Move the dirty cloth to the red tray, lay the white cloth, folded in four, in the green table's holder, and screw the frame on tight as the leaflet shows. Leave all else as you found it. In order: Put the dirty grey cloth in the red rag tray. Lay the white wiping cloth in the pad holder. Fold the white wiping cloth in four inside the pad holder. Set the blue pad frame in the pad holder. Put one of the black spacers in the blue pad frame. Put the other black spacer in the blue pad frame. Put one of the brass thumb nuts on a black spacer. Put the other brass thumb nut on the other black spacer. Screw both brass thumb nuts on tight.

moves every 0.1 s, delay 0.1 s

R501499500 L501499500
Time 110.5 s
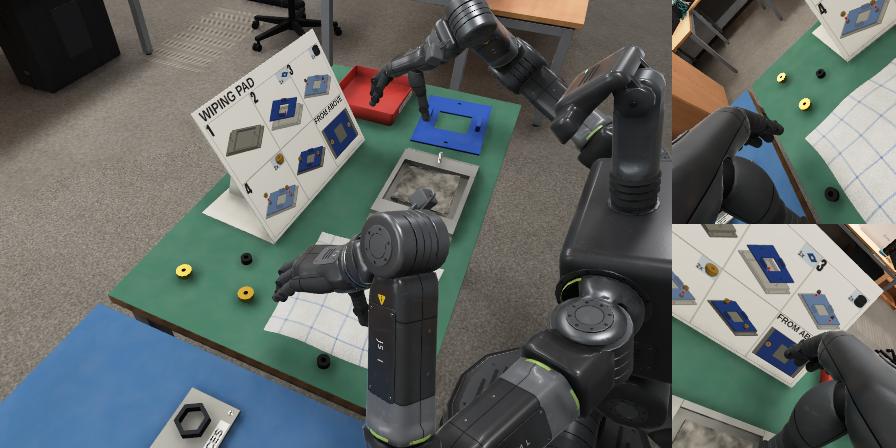C545 R532631466500600500415500552096t515488623i521606624m504606625r487607622l472604602e601625500 L497641353500600500586500448096t515512623i521394624m504394625r487393622l472396602e522652290

hold
Li501500500r500511501l500502501
Li502500500m501500500r500542494l502524507
L502498501i502500500m502500500r502563467l506554496
Lm502500500r503550448l507561468
Lr502523457l505538455
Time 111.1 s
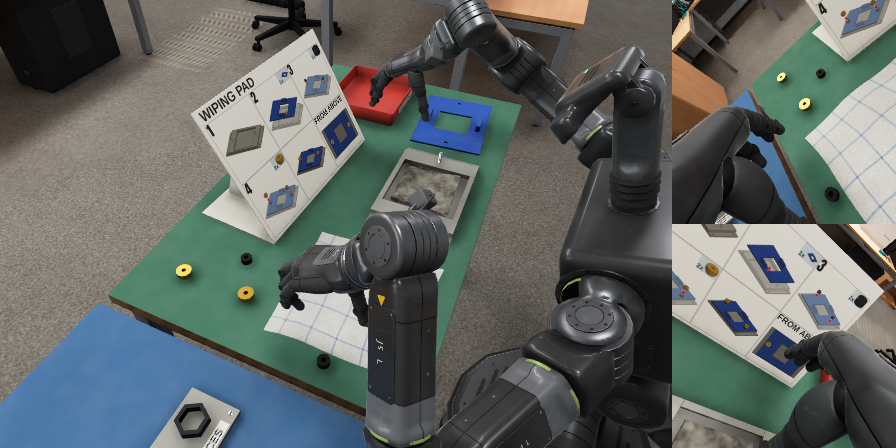C545 R532631466500600500415500552096t515488623i521606624m504606625r487607622l472604602e601625500 L497641353500600500586500448096t515512623i523395624m505394625r488438613l474424609e522652290

Ll501511465
Ll500500486
Lr500500498l501500497
Lr500500498l501500498
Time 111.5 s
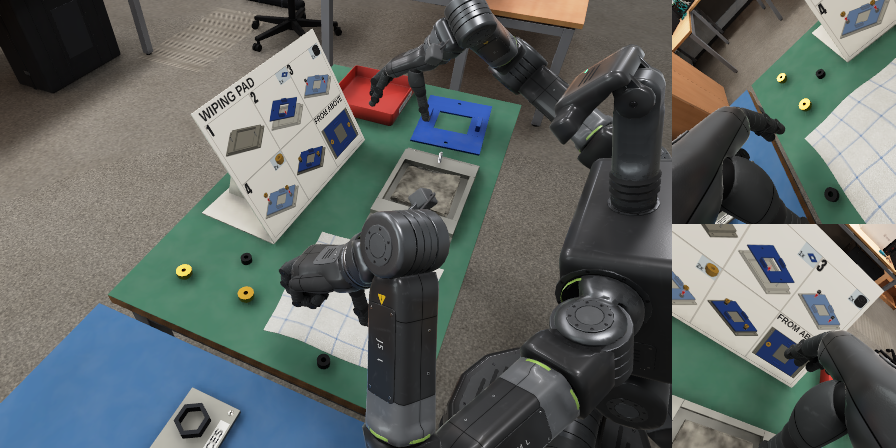C545 R532631466500600500415500552096t515488623i521606624m504606625r487607622l472604602e601625500 L497641353500600500586500448096t515512623i523394624m506394625r490461570l478462563e522652290

R502499501i501500500r500489501l500498501 Lr500500498
Ri502500500m501500500r500458494l502476507 Lr500500498
Ri502500500m502500500r502437467l506446496 Ll500500499
Rm502500500r503450448l507439468
Rl505462455 Lr500499499l500499499
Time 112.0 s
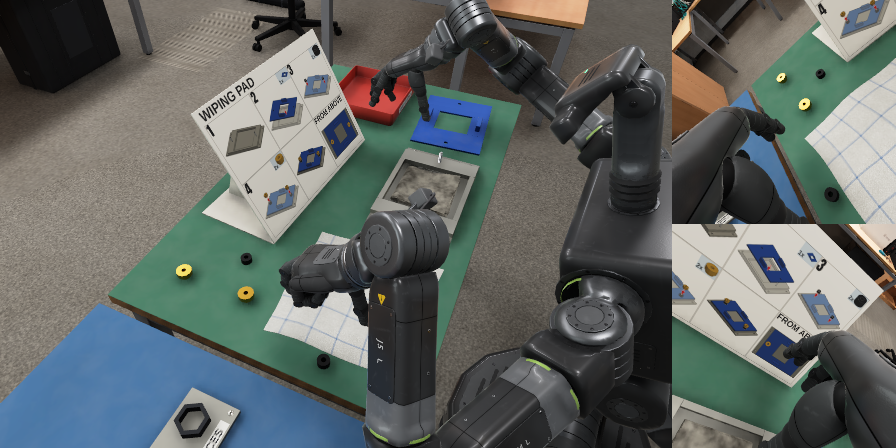C545 R533631466500600500415500552096t515488623i523605624m505606625r488562613l474576609e601625500 L497641353500600500586500448096t515512623i523394624m506394625r490461568l479462561e522652290

Rl501489465
Rl500500486 Lr500499499
Rr500501495l501500495
R501499500l501501497
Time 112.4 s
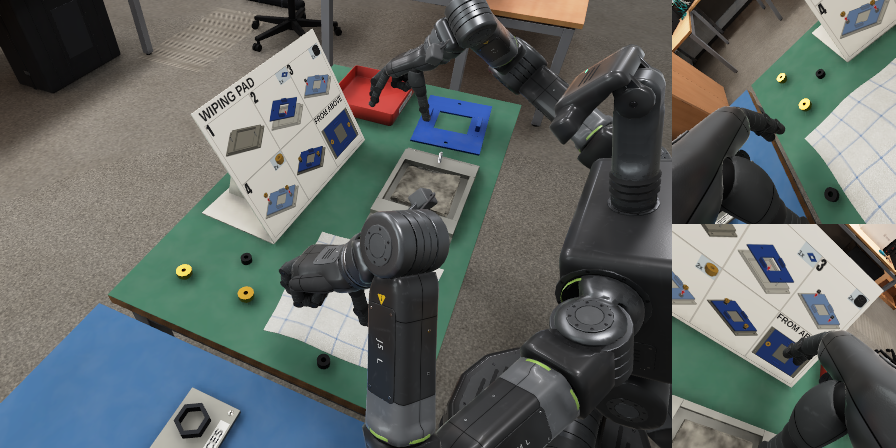C545 R532631466500600500415500552096t515488623i523606624m506606625r490540571l478538563e601625500 L497641353500600500586500448096t515512623i523394624m506394625r490460567l479461560e522652290

R501500498499500501500l500501497
R500501496497499501500r500500499l500501499e501501501
R499503493495499502500e503500502
R498504490493499502500e503500502
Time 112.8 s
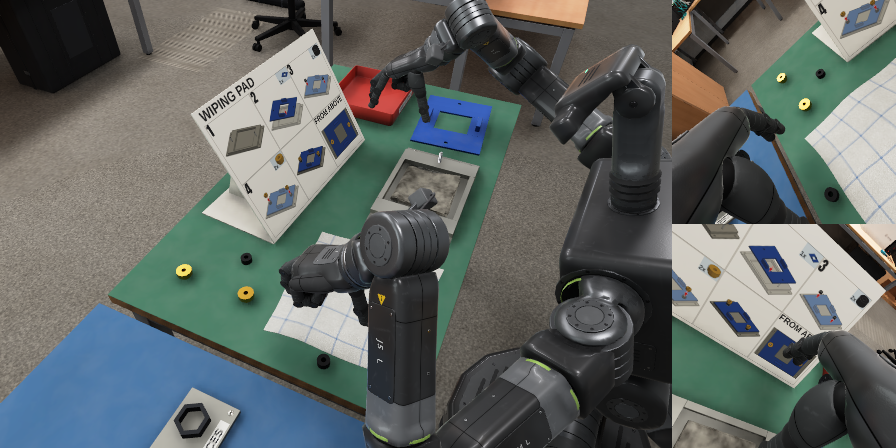C545 R532631465500600498414501551096t515488623i523606624m506606625r490541566l479539560e602625500 L497641353500600500586500448096t515512623i523394624m506394625r490460566l479461560e522652290

R497505486490499502500e504501503
R497506483487499503500e505502504
R498507481485499503500e506504505
R499507477483499502500e507502505
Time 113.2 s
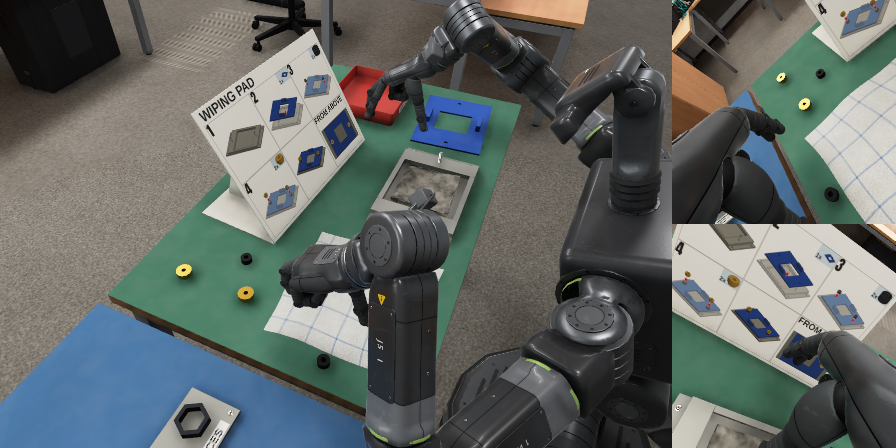C545 R530634458496599484413505550096t515488623i523606624m506606625r490541566l479539560e603625501 L497641353500600500586500448096t515512623i523394624m506394625r490460566l479461560e522652290

R499507473479500502500e508501505
R501506471476501501500e510501506
R503504470473502500500e511503507
R504501469470503498500e511504507
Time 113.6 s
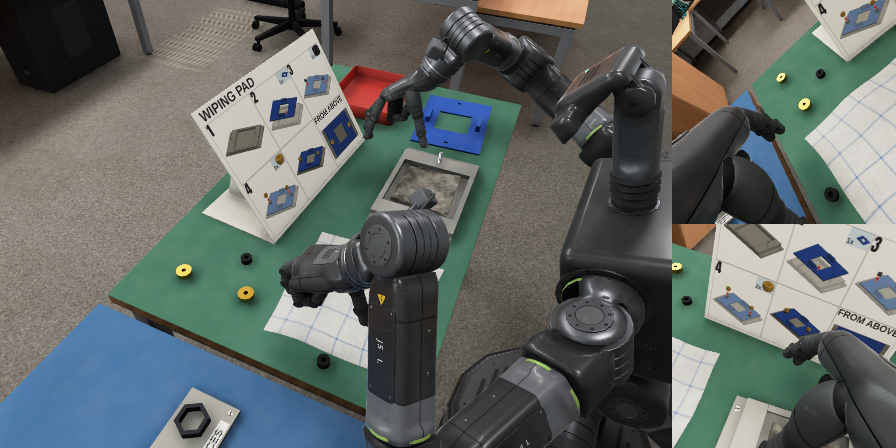C545 R529637446494590456413517546096t515488623i523606624m506606625r490541566l479539560e607625503 L497641353501600500586500448096t515512623i523394624m506394625r490460566l479461560e522652290

R505498468466505496500e511505507
R506493469464507494500e513505508
R506489471461509492500e514504508
R505483475458511489500e515504508
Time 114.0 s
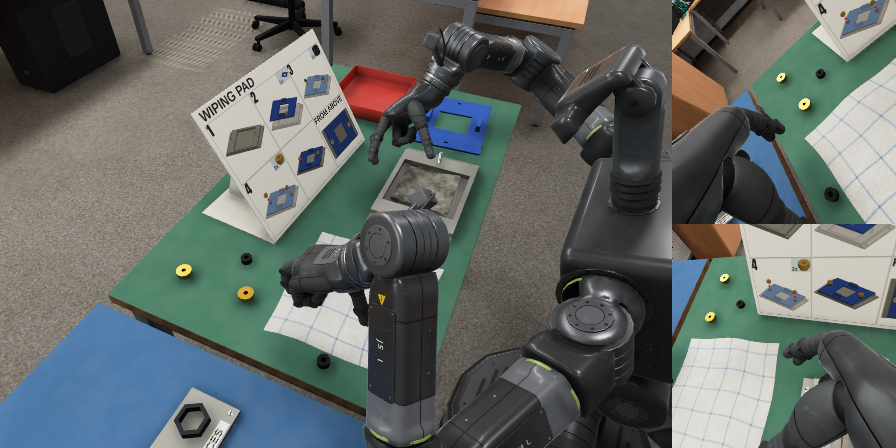C545 R531636431493560420418542538096t515488623i523606624m506606625r490541566l479539560e612627506 L497641353500600500586500448096t515512623i523394624m506394625r490460566l479461560e522652290

R504477480455512486500e515503507
R502470486452514483500e514502506
R498466493450515480500e512502505
R494463501447516477500e510503504 L501499500
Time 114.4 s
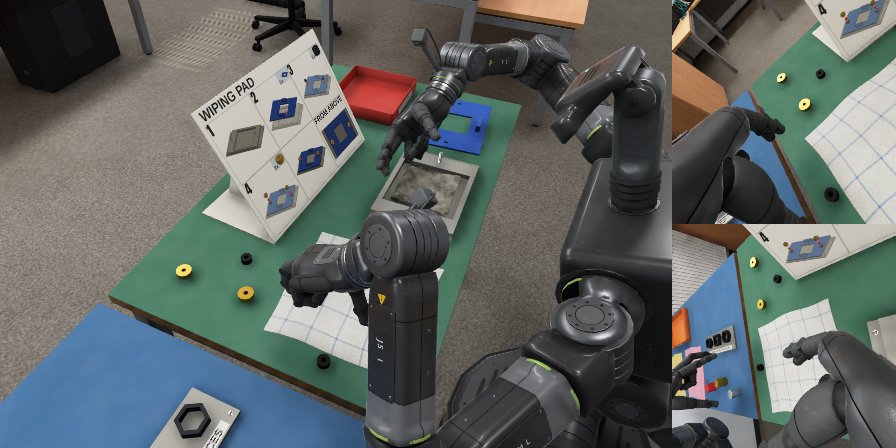C545 R531624421482501402435575513096t515488623i523606624m506606625r490541566l479539560e618627509 L497641353500600500586500448096t515512623i523394624m506394625r490460566l479461560e522652290

R491459509444516473500e509501503
R489461517442515470500e508499502
R486466523441514468500
R485473527442513468500
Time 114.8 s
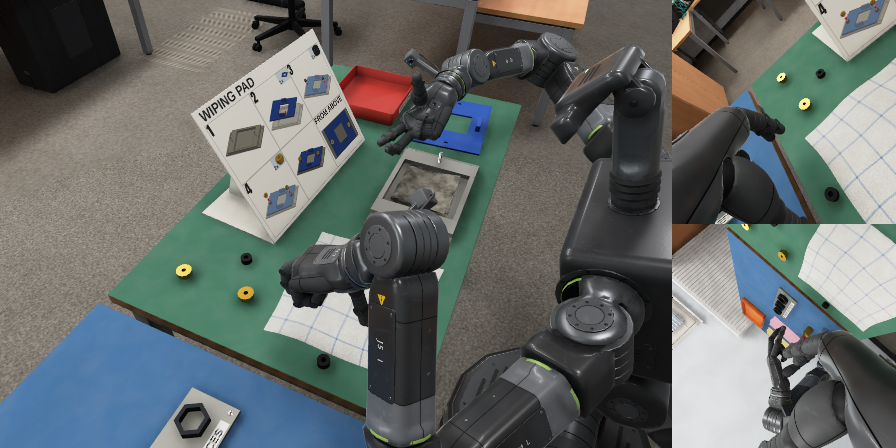C545 R526605425449444435465583456096t515488623i523606624m506606625r490541566l479539560e623626510 L497641353501600500586500448096t515512623i523394624m506394625r490460566l479461560e522652290

R485483529442512467500
R486492531442512467500
R488502530443511467500
R491512528446511469500
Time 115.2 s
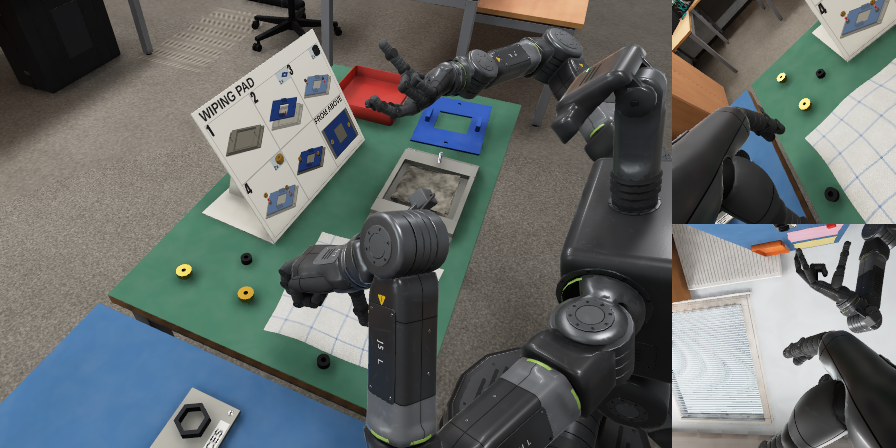C545 R517598440414450499482532407096t515488623i523606624m506606625r490541566l479539560e624624510 L497641353500600500586500448096t515512623i523394624m506394625r490460566l479461560e523652290

R495521525447513469500e499494498
R499529522449514470500e500493498
R504533518452516472500e500492498
R509537515455517472500e500493499
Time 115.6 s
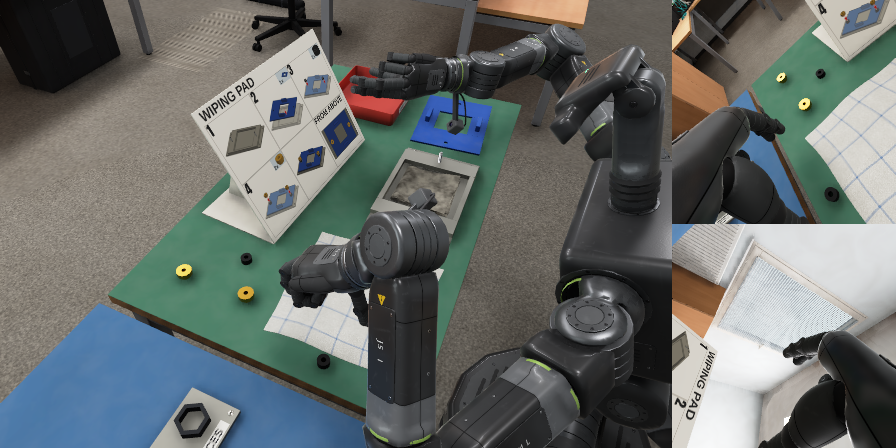C545 R514609452407509535464468412096t515488623i523606624m506606625r490541566l479539560e625622510 L497641353500600500586500448096t515512623i523394624m506394625r490460566l479461560e522652290

R515538512459519473500e499493499
R519538510463520475500e500493498 Le500500500
R523536506467520477500e502493498
R525535505470521478500e500495498
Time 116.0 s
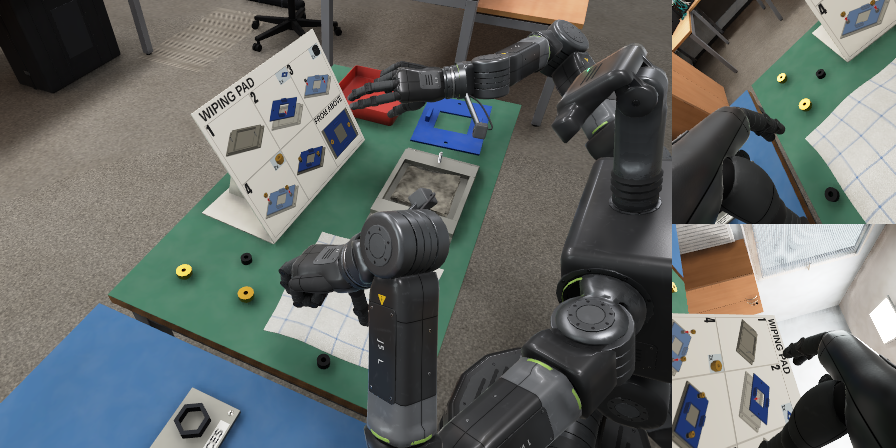C545 R520628458432565534428447456096t515488623i523606624m506606625r490541566l479539560e625619509 L497641353500600500586500448096t515512623i523394624m506394625r490460566l479461560e523652290

R528531503474521479500e500495498
R529527501479520480500e499493497
R529523501483519482500e500494498
R528521500485518484500e500495498
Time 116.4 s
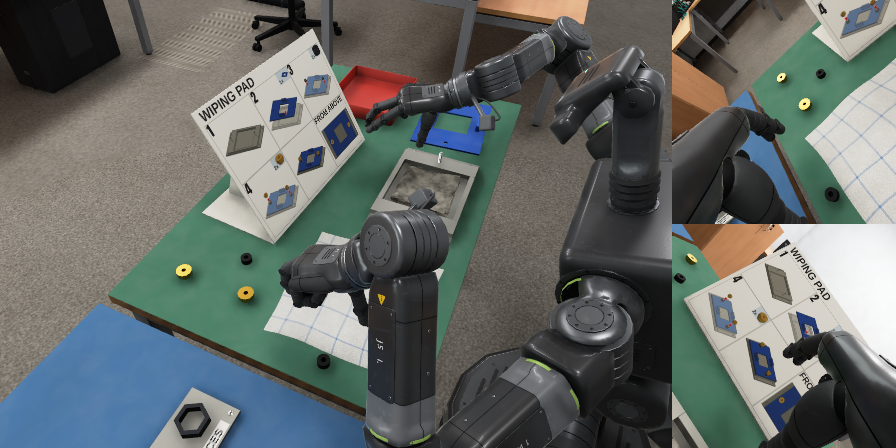C545 R532643459465592518407464500096t515488623i523606624m506606625r490541566l479539560e626617508 L497641353500600500586500448096t515512623i523394624m506394625r490460566l479461560e522652290

R526518500488517485500
R524513500491514487500
R521510500493512489500
R518508500495510492500
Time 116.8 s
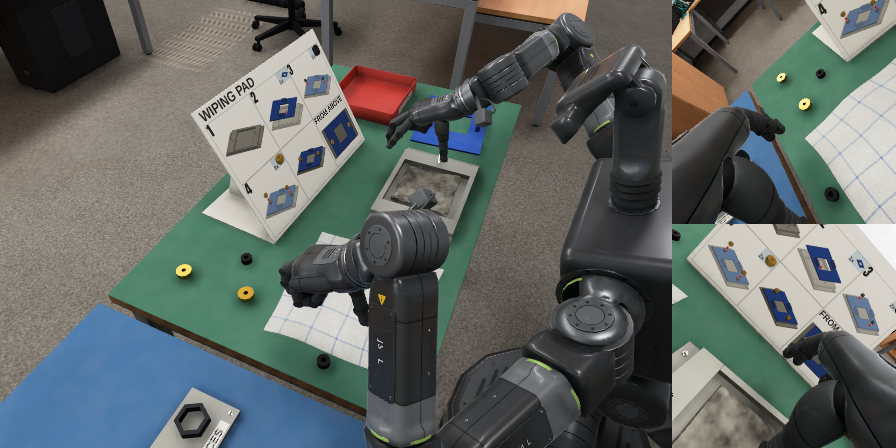C545 R544652458489599506405488529096t515488623i523606624m506606625r490541566l479539560e626615508 L497641353500600500586500448096t515512623i523394624m506394625r490460566l479461560e522652290

R514505500496508494500
R510503500498505495500
R506501500499502497500
hold
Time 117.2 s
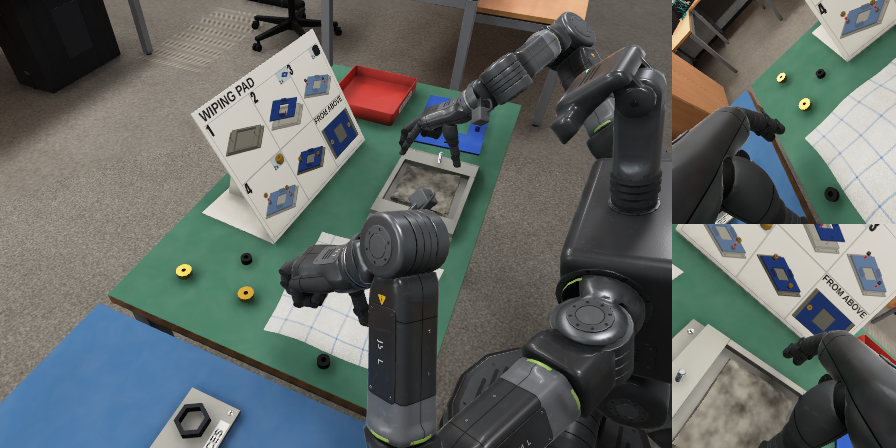C545 R551655458499600500409499541096t515488623i523606624m506606625r490541566l479539560e626614508 L497641353500600500586500448096t515512623i523394624m506394625r490460566l479461560e522652290

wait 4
R502499500
hold
R502498501
hold
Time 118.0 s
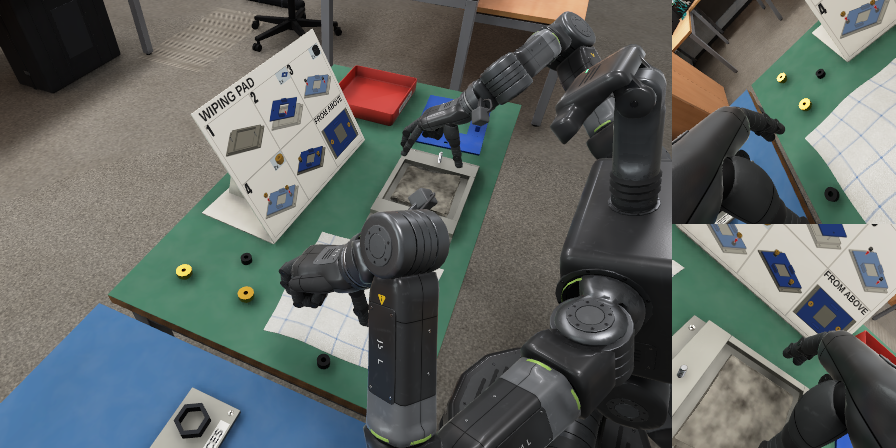C545 R551655458500600500409500541096t515488623i523606624m506606625r490541566l479539560e626614508 L497641353500600500586500448096t515512623i523394624m506394625r490460566l479461560e522652290

hold
R501504500t500503501i500494501m500497500
R501510500500501500500t500508501i500488501m500491500
R501516500t500512501i500486501m500488500
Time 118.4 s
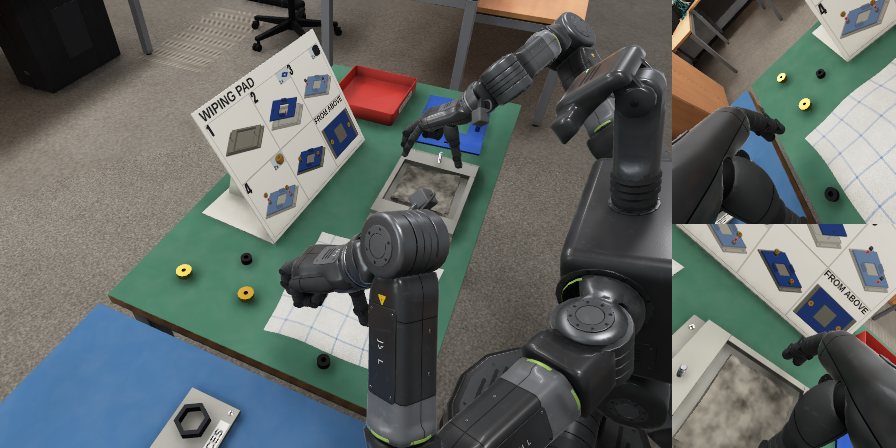C545 R551656458500600500409500541096t515489623i523601625m506605625r490541566l479539560e626615508 L497641353500600500586500448096t515512623i523394624m506394625r490460566l479461560e522652290

R501518500t500512500i501488500m500488500
R501519500t500511500i501496500m500489500
R502519500t500505500i500497500m500495500
R501519500t500503500i499500500m501500500e499507502
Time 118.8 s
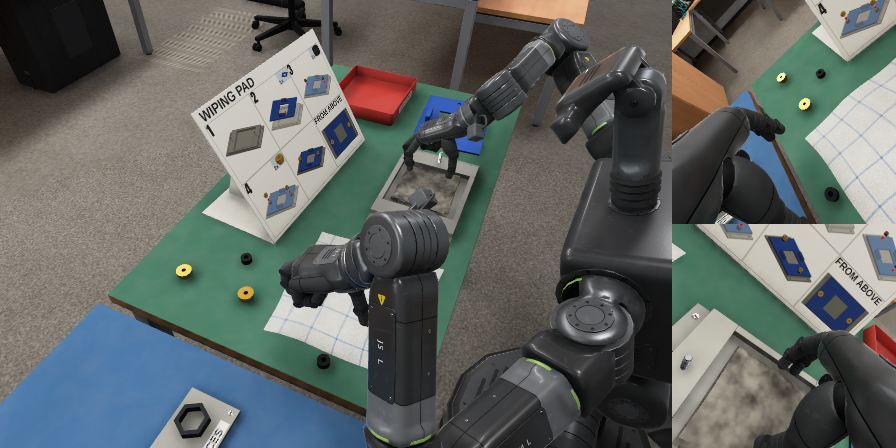C545 R551664458500600500409500542070t515504624i524589626m506589625r490541566l479539560e625618509 L497641353500600500586500448096t515512623i523394624m506394625r490460566l479461560e522652290

R501517501t500508500i500496500m500498500r500500499l500500499
R501514500t500502500i500499500r500499500
R502513500t500507500i500497500m500495500r500500499
R501511500t500497500i500501500m500499500r500500501
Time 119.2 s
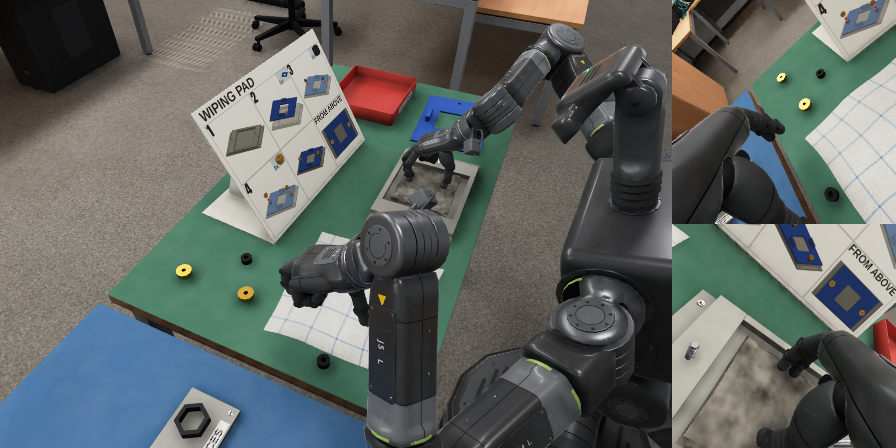C545 R551672458500600500409500542062t515509624i524586626m506587625r490540566l479539559e624621509 L497641353500600500586500448096t515512623i523394624m506394625r490460566l479461560e523652290

R501511500
R501509500l500500501
R502507501
R501504501
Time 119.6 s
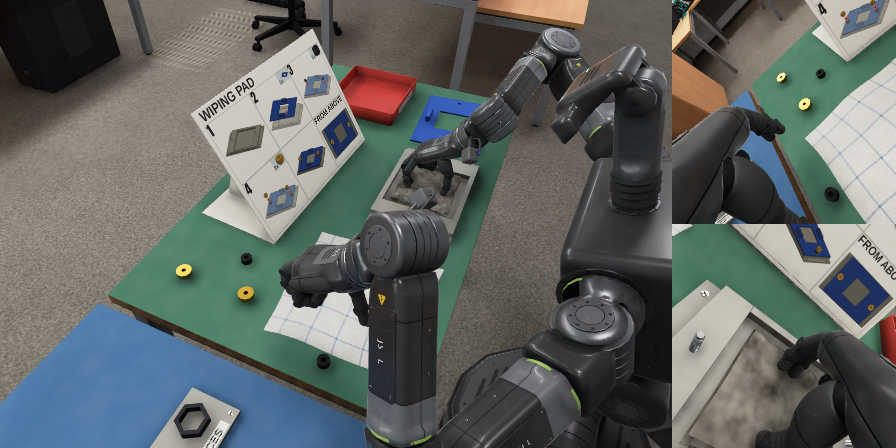C545 R551676458500600500409500542065t515507624i524587626m506586625r490540567l479539560e623624510 L497641353500600500586500448096t515512623i523394624m506394625r490460566l479461560e523652290

Rr500500499
hold
Rm500501500
Rt500503500i500498500m500498500
Rt500505500i500496500m500495500
Ri500496500
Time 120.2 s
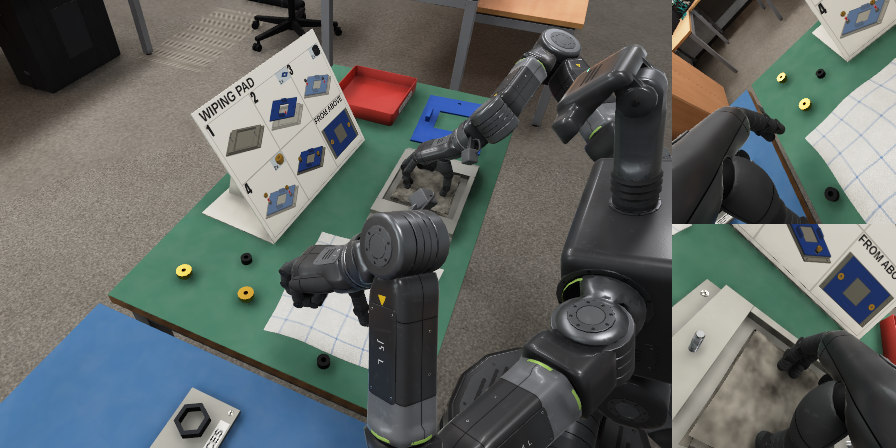C545 R551677458500600500409500542065t515507624i524586626m506586625r490540566l479539560e623624510 L497641353500600500586500448096t515512623i523394624m506394625r490460566l479461560e523652290

Rt500505500i500495500m500495500
Rt500505500i500495500m500495500
Rt500506500i500495500m500495500
Ri500495500m500495500
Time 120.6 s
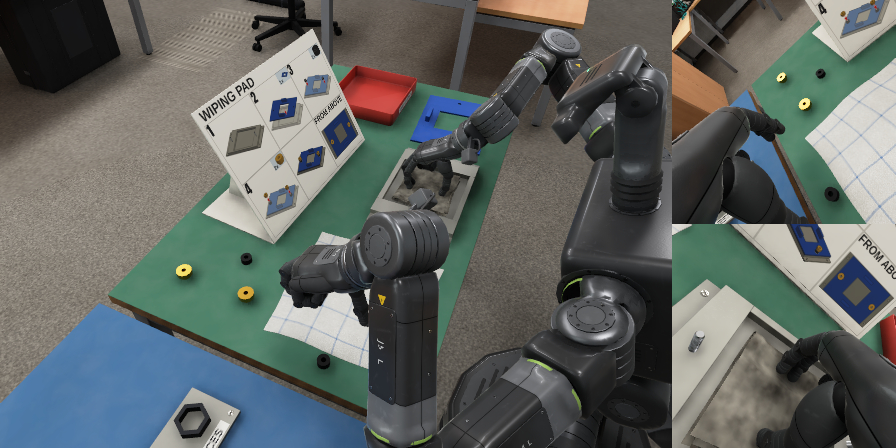C545 R551677458500600500409500542057t515509624i524581625m506580625r490540566l479539560e623624510 L497641353500600500586500448096t515512623i523394624m506394625r490460566l479461560e523652290

Rt500505500i500495500m500495500
Rt500505500i500495500m500496500
Rt500505500i500495500m500496500
Rt500505500i500495500m500496500
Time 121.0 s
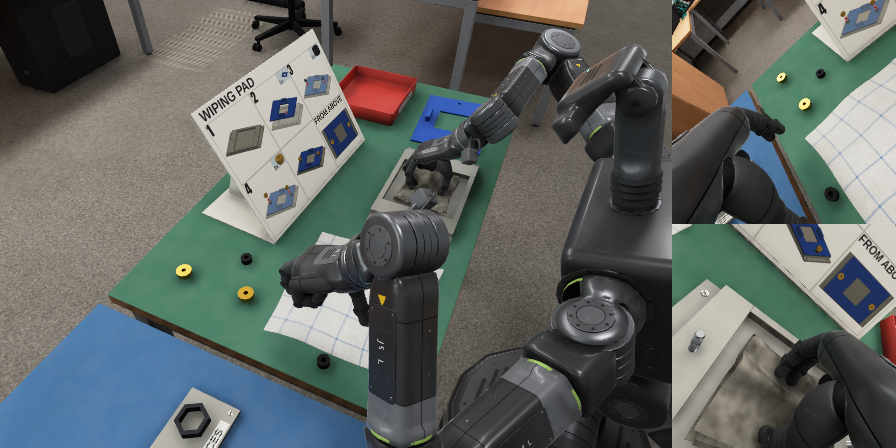C545 R551677458500600500409500542048t515512624i524576626m506575625r490540566l479539560e623624510 L497641353500600500586500448096t515512623i523394624m506394625r490460566l479461560e523652290

Rt500505500i500495500m500496500
Rt500505500i500495500m500496500
Rt500505500i500495500m500496501
Rt500505500i500494500m500496501
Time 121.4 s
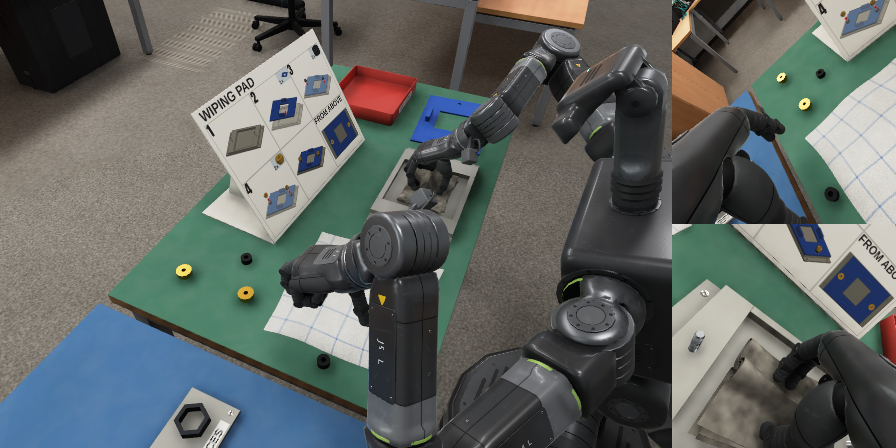C545 R551677458500600500409500542039t515516624i524570626m506570625r490540566l479539560e623624510 L497641353500600500586500448096t515512623i523394624m506394625r490460566l479461560e523652290

Rt500505500i500494500m500496500
Rt500506500i500494500m500495500
Ri500494500m500495500
Rt501506500i500494500m500495500
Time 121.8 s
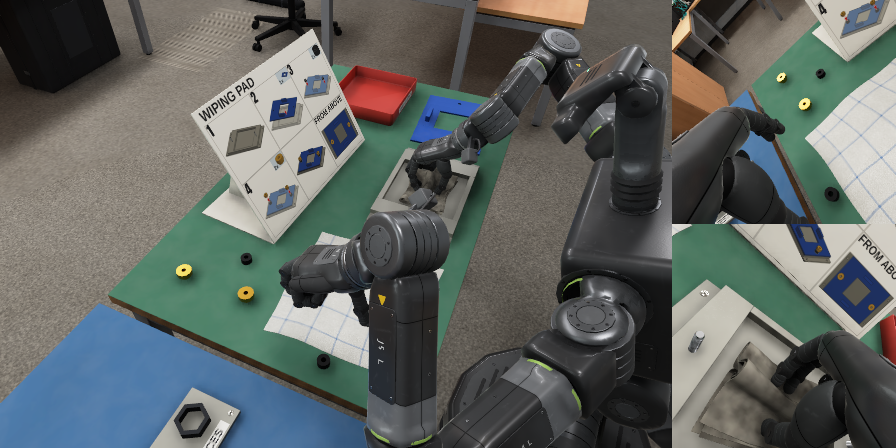C545 R551677458500600500409500542031t514519624i524564626m506565625r490540566l479539560e623624510 L497641353500600500586500448096t515512623i523394624m506394625r490460566l479461560e523652290

R502503500t501507500i500493500m500495500
Rt501507500i500493499m500495500
Rt500507500i500492499m500495500
Rt500507500i500493499m500495500
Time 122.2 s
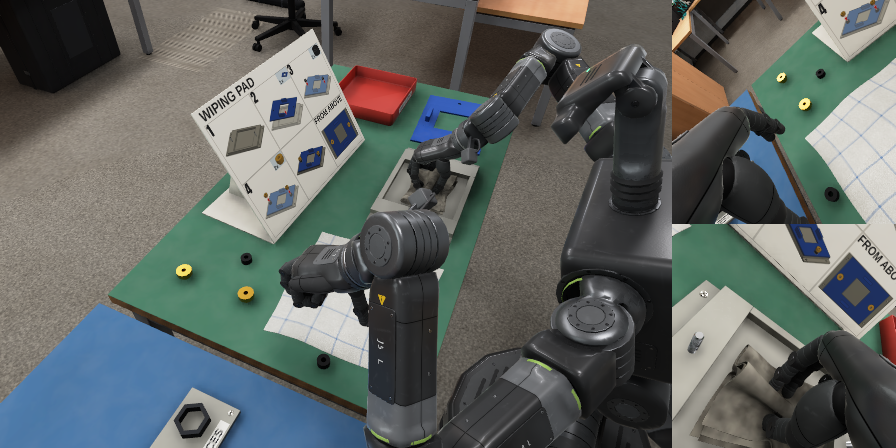C545 R551676458500600500409500542020t515523625i524557626m506559625r490540566l479539560e623624510 L497641353500600500586500448096t515512623i523394624m506394625r490460566l479461560e523652290

Rt500508500i500494500m500495500
Rt500509499i500494499m500495500
Rt500504499m500495500
Rm500494500
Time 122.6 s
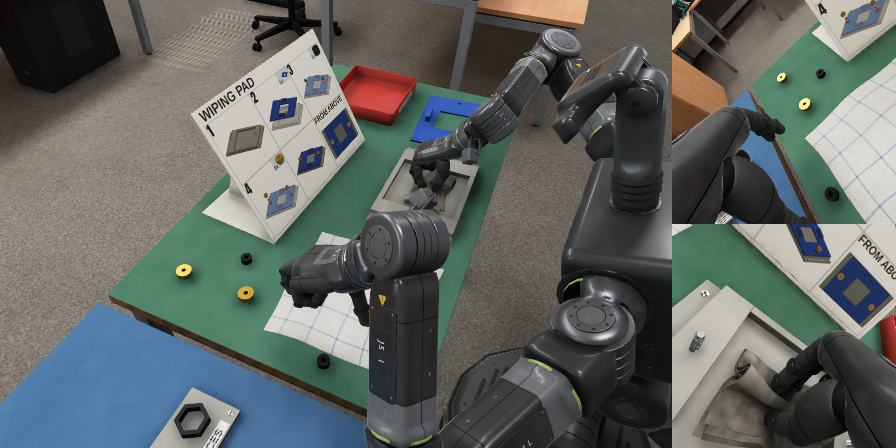C545 R551676458500600500409500542009t515528625i524550626m507554626r490540566l479539560e623624510 L497641353500600500586500448096t515512623i523394624m506394625r490460566l479461560e523652290

Rm500494499
Rt501511498i498496498m499497498l500500499
Rt502523494i496491496m499494495r500500497l500500497
Rt504532489i495487494m498490493l501500497
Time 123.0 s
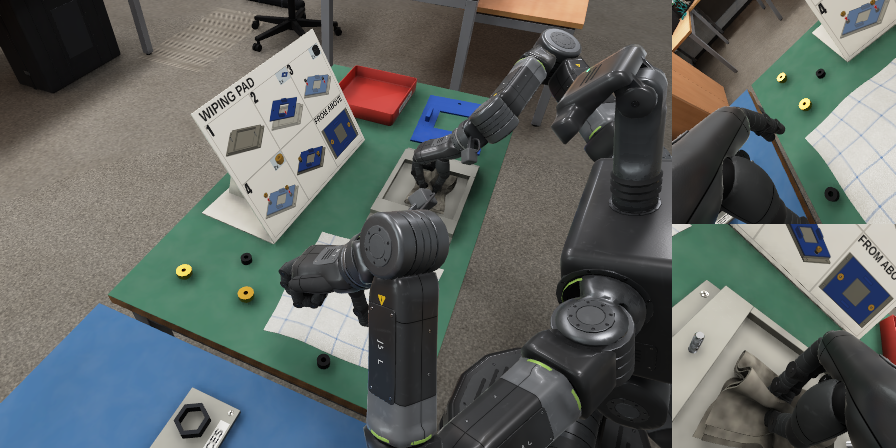C545 R551676458500600500409500542006t514528625i524548625m507549625r490540566l479539560e623624510 L497641353500600500586500448096t515512623i523394624m506394625r490460566l479461560e523652290

Rt504531488i495486494m499489494r500500497
Rr500500497l501501497
Rt504530488
Rt505531487m500488493r500500497l500500498
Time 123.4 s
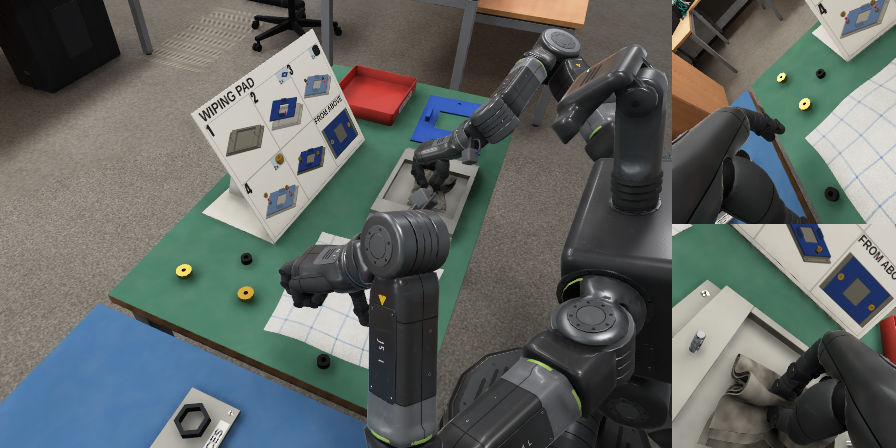C545 R551677457500600500409500542001t514531625i523547625m505549624r490540562l479539556e623624510 L497641353500600500586500448096t515512623i523394624m506394625r490460566l479461560e523652290

Rr500500497l500500498
Rl500500498
Rt504532487r500501498l500501498
R502501500r499501498l500501498
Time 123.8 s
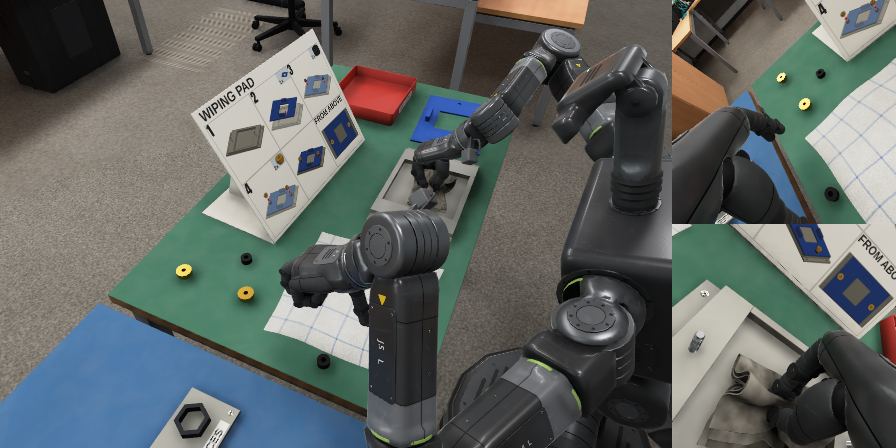C545 R551677458500600500409500542001t514531625i523547625m506548624r491540558l479540553e623624510 L497641353500600500586500448096t515512623i523394624m506394625r490460566l479461560e523652290

R502492500
R502480501r499501499l500501499
R501466501e505482497
R501458501r500502499e508479496
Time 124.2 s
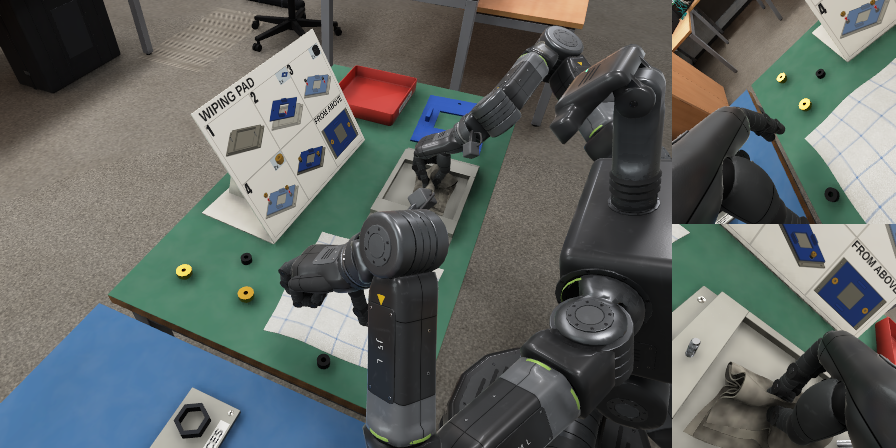C545 R551671458500600500409500542001t514531625i523547625m506549624r490541557l478541551e624623510 L497641353501600500586500448096t515512623i523394624m506394625r490460566l479461560e522652290

R499454507e510482497
R497457518e513488499
R493467536500503501500
R490481550501506501500
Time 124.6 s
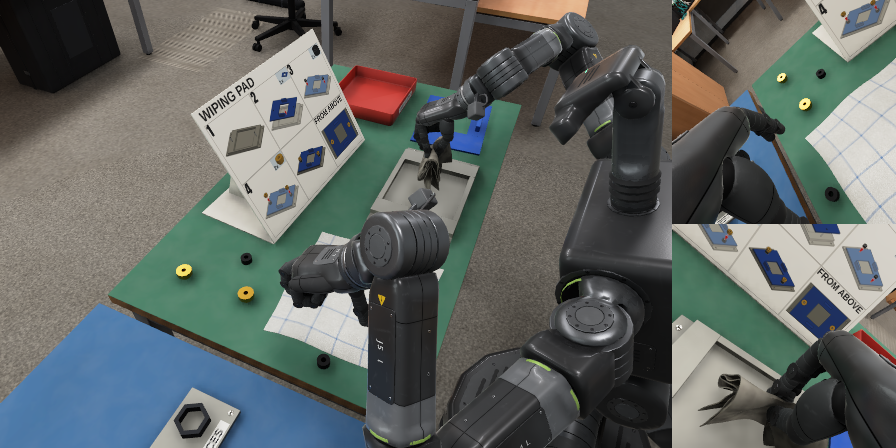C545 R550653463500600500409500542001t514531625i523547625m506549624r490543556l478542551e628615508 L497641353500600500586500448096t515512623i523394624m506394625r490460566l479461560e522652290

R488492561501507501500
R487498563501507502500
R487500565501507502500e512510505
R487500564502507502500
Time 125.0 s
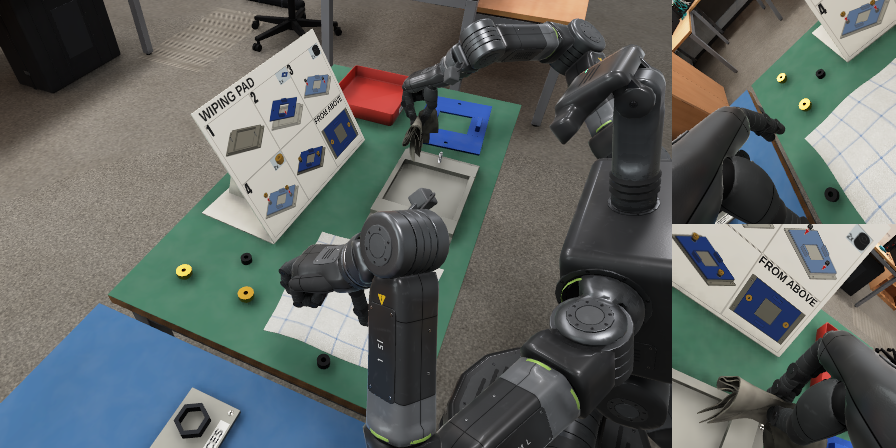C545 R544650489498600501414498551001t514532625i523547625m506549624r490543556l478542551e635620511 L497641353500600500586500448096t515512623i523394624m506394625r490460566l479461560e522652290

R487499564502507502500m498487493
R487500564501506502500
R486499565502506502500
R486500565502507502500
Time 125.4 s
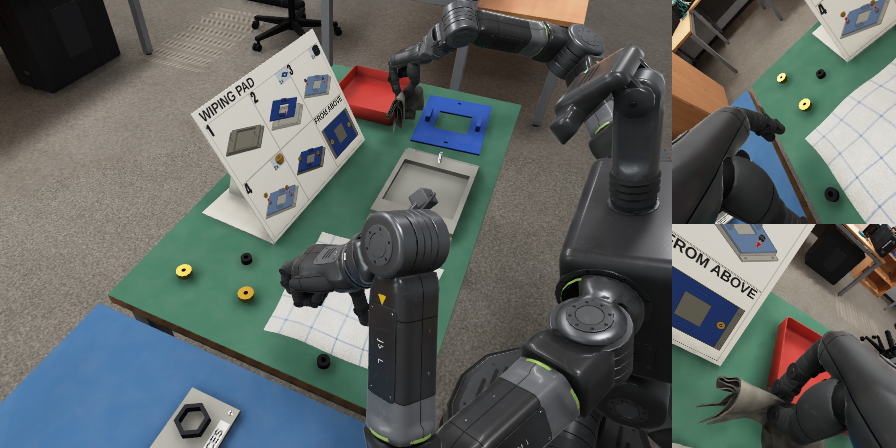C545 R538650517497600502419496559001t514531625i523547625m507548625r490543556l478542551e637623513 L497641353500600500586500448096t515512623i523394624m506394625r490460566l479461560e522652290

R486499563502507502500e483500497
R486500563502507502500
R486504559502506502500
R488512554502506502500
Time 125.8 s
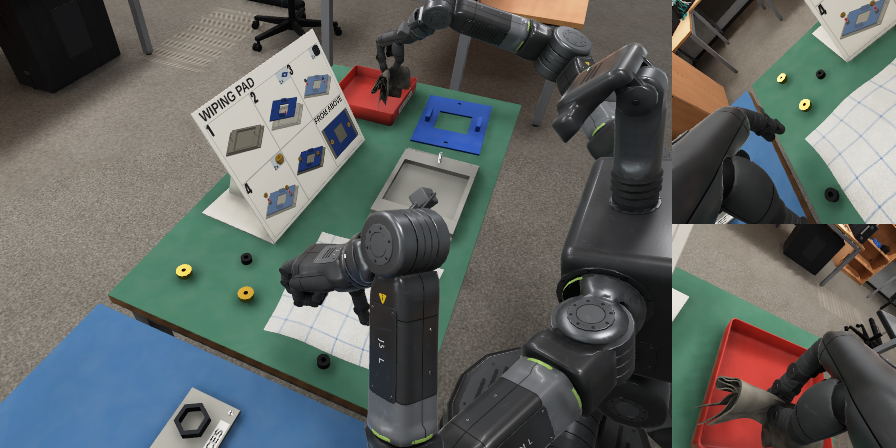C545 R533650545495600504426494567001t513531625i523547624m507549625r490543556l478542551e630624512 L497641353500600500586500448096t515512623i523394624m506394625r490460566l479461560e523652290

R491522538502504502500
R495531520
R498534507
R500532501e502513504
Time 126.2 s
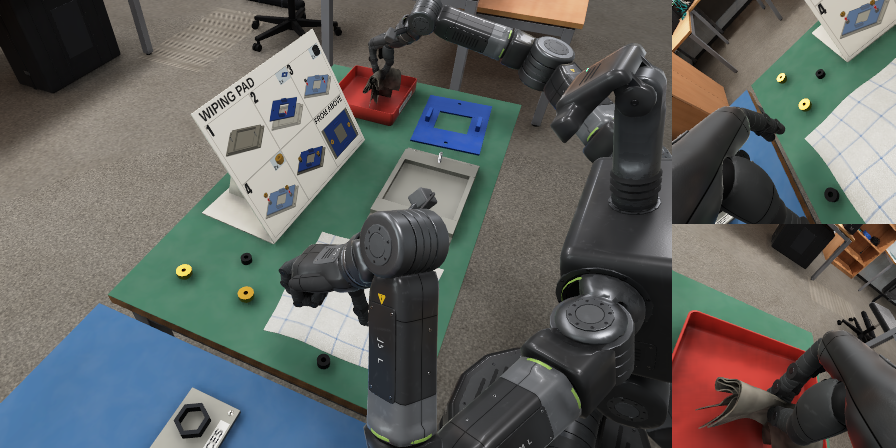C545 R529661559494600506429492570001t513532625i523547624m507549625r490543556l478542551e622629511 L497641353500600500586500448096t515512623i523394624m506394625r490460566l479461560e523652290

R500527499e501509503
R500521499
R500511499
hold
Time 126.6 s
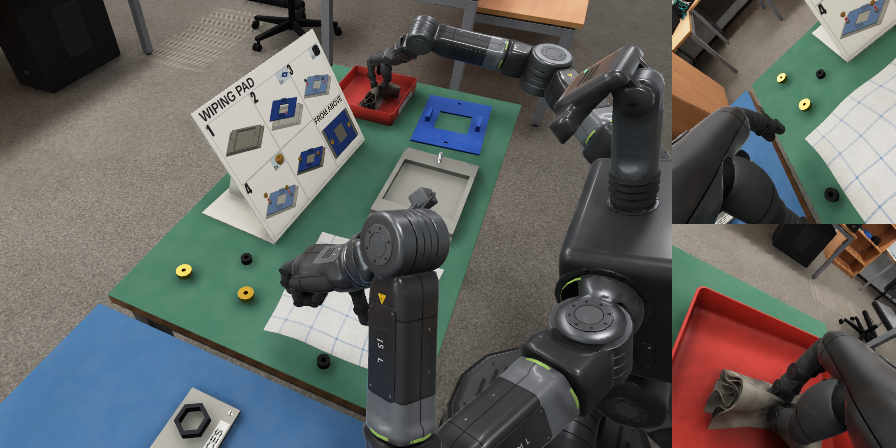C545 R529673559494600506429491570001t513532625i523547624m507549625r490543556l478542551e624633512 L497641353500600500586500448096t515512623i523394624m506394625r490460566l479461560e522652290

hold
hold
L505502509500501500500t500497501i500506501m500503500e498498503
R501498499t504521493i499498499m499497497r500499502l500499501 L510505521t500492501i500511501m500508500e495495506
Rt502500498i502516502m500516500r500499504l501498505 L516509534500502500500t500488501i501514501m500512500e491492511
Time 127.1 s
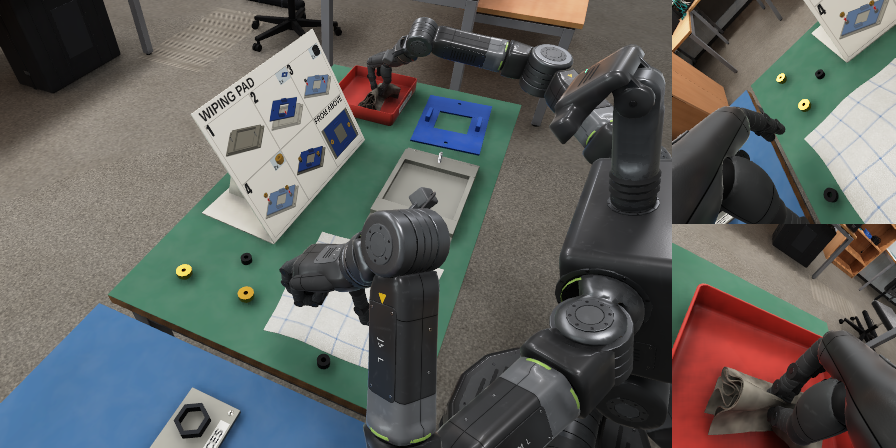C545 R529673559494600506429491570001t513532625i523547624m507549625r490543556l478542551e624634512 L498641354500600500585500448096t515512623i523396625m506394625r490460566l479461560e522652290

Rt502485500i501527502m500524501r500497507 L521512543500504500500t500488500i501512500m500512500e488489517
R501498500t501480500i501527500m499527500r500498507l501499506 L525514551500505501500t500489500i500511500m500512500e485486523
Ri499517499m499517500r500499505 L527514556501505501500t500488500i500511500m500512500e483482530
Rt500494500i499508499m499507500r500500502l500499502 L528516558501505500500t500486500i500512500m500512500e483478534
